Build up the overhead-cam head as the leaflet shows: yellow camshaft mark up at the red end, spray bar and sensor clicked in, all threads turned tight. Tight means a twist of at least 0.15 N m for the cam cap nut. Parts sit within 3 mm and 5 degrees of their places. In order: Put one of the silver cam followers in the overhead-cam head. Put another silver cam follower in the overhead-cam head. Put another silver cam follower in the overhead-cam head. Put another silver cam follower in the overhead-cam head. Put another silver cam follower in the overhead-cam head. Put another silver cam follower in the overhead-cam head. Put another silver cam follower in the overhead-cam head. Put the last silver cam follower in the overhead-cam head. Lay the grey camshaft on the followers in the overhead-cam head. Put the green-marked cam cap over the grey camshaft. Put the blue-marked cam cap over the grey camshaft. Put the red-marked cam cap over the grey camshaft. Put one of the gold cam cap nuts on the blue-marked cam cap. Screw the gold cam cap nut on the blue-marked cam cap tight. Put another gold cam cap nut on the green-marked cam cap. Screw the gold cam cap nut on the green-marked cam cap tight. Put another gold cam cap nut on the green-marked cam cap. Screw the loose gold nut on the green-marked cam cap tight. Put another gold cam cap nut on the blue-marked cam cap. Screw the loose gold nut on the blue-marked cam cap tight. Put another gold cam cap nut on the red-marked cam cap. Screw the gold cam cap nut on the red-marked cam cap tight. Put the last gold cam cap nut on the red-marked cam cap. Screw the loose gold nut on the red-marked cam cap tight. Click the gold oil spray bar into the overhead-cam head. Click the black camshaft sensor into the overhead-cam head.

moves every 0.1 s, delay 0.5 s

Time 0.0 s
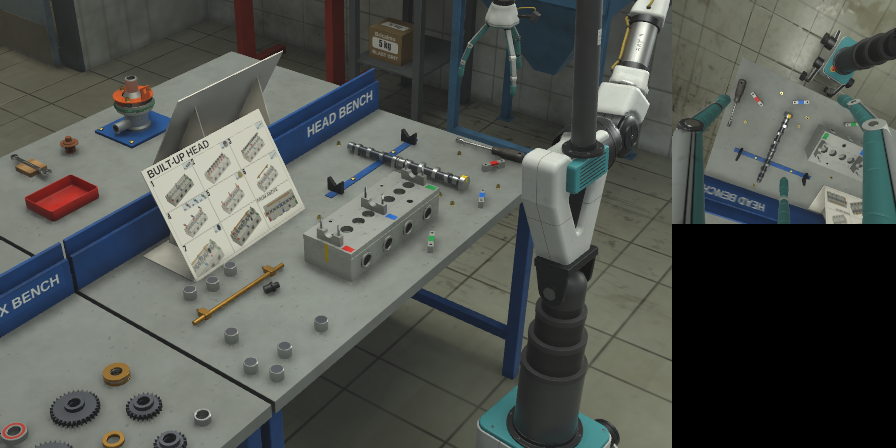C533 R601761829500600500432500427175t500404700i583548700m417548700e688695809

R500499498
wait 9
R500497498t500506500i495497500m505497500
R500496498t500512500i490494500m510494500
Rt500512500i490494500m510494500
Rt500511500i491495500m509495500
R500498499t500511500i490495500m510495500
Rt500511500i490495500m510495500
Rt500511500i491495500m509495500
Rt500511500i491494500m509494500
Rt500511500i491494500m509494500
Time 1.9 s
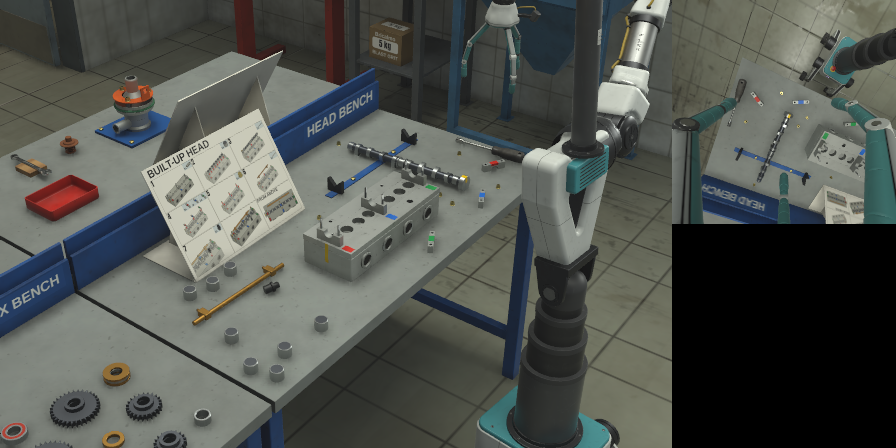C533 R601760829500600500432500427157t500415700i574542700m426542700e688694809

R500498498t500511500i490494500m510494500
R500498497t500511500i490494500m510495500
R500497496t500511500i490494500m510494500
Rt500511500i490494500m510494500
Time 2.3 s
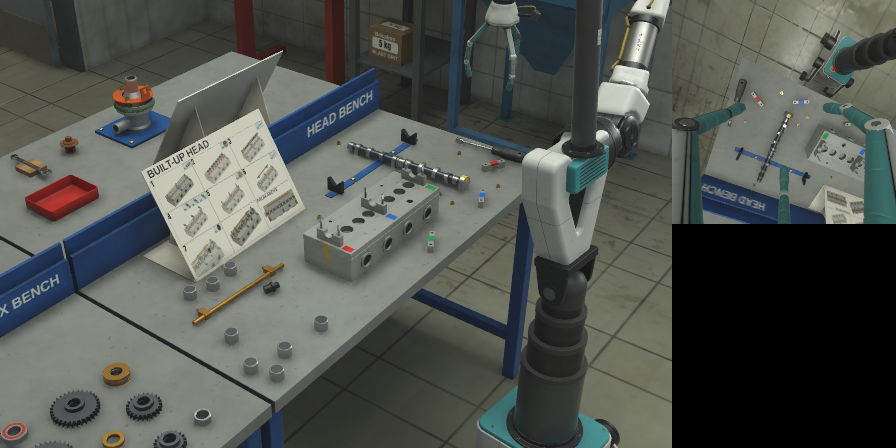C533 R601760829500600500432500427130t500429700i562536700m438536700e687694809

Rt500512500i490494500m510494500
Rt500512500i490494500m510494500
Rt500512500i489494500m511494500
Rt500512500i489494500m511494500
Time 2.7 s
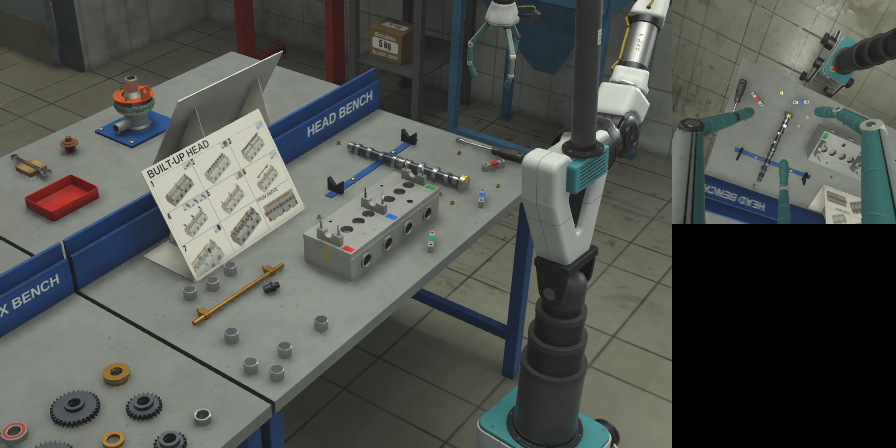C533 R601760829500600500432500427101t500444700i550529700m450529700e687694809

Rt500506500i490495500m510494500 B500501500
Rt500505500i495497500m505497500 B499505500
Rt500505499i495497499m505497499 B499513500
Rt500512497i488493496m512493496 B498524500
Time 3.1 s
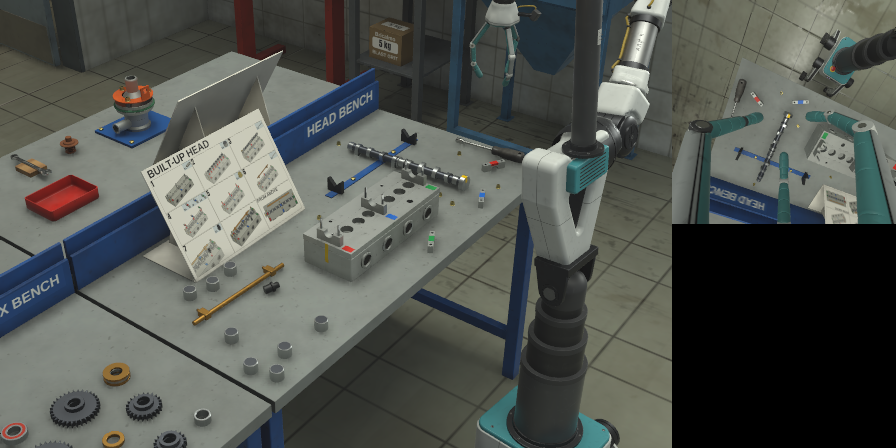C533 R601760829500600500432500427075t500457700i539522700m461522700e688694808

Rt500500499i499500500m501500500 B497533500
Rt500496501i503502501m497502501 B495541500
B495548500
B494555500
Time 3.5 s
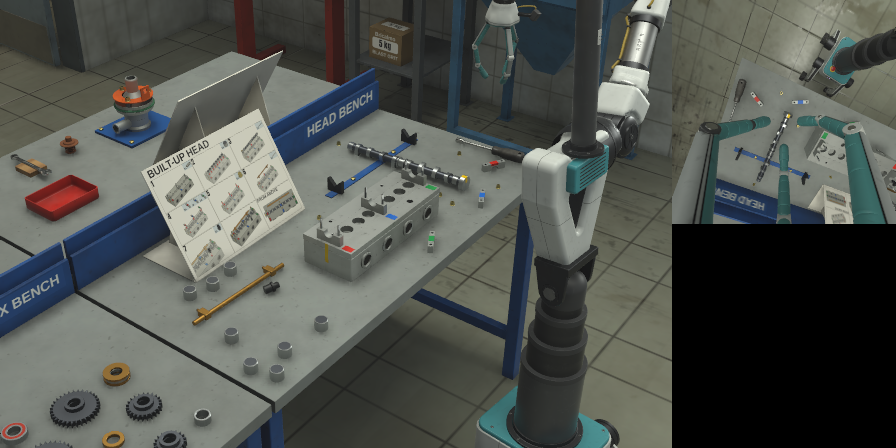C533 R601760829500600500432500427047t500470700i526515700m474515700e687694808

B494560500
R500499499 B493564500
B493566500
B493568501
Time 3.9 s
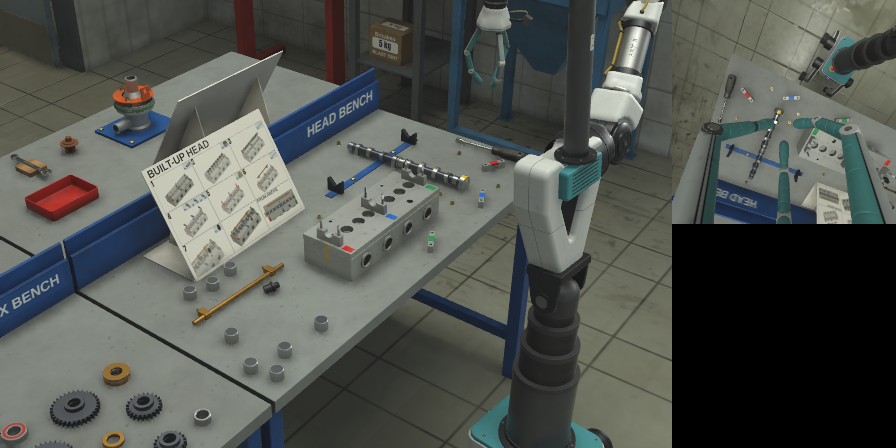C533 R592760818500600499432499427038t500474699i522513699m478513699e678693797

B493569501
B493569500
B493567500
B494564500
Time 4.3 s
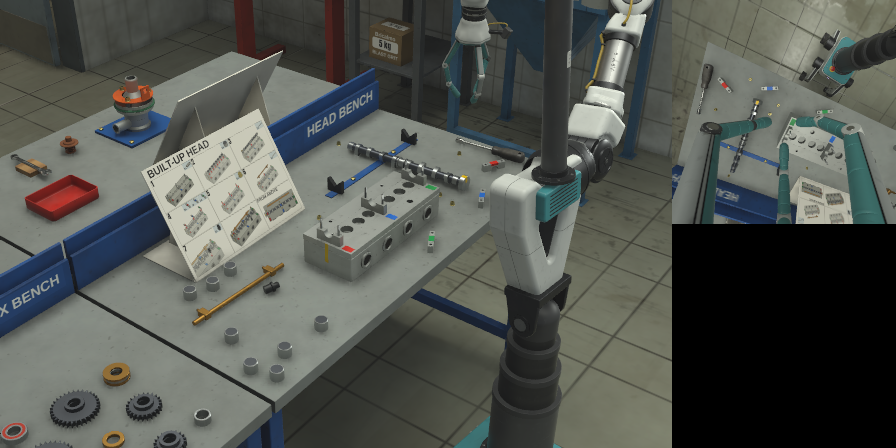C533 R579760800500600500432500427043t500472700i524514699m476514699e663693777

B494559500
B494553500
B495546501
B496539500
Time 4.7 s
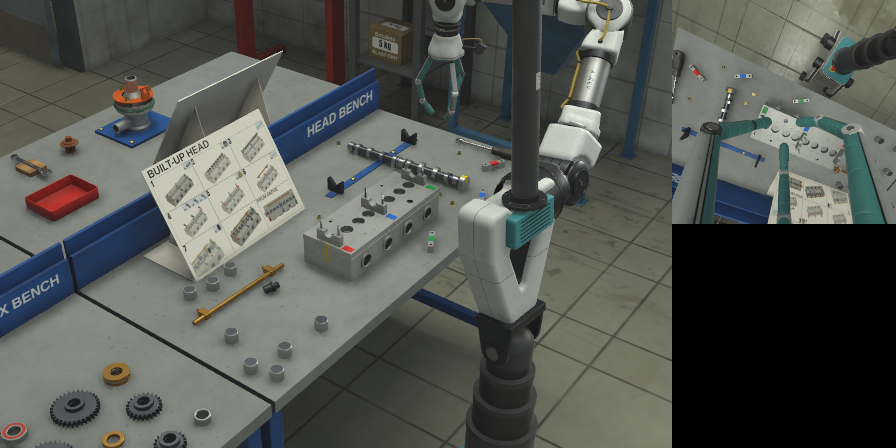C533 R561760776500600500432500427043t500472700i524514699m476514699e645694753

B497530500
B498522500
B499512500
hold
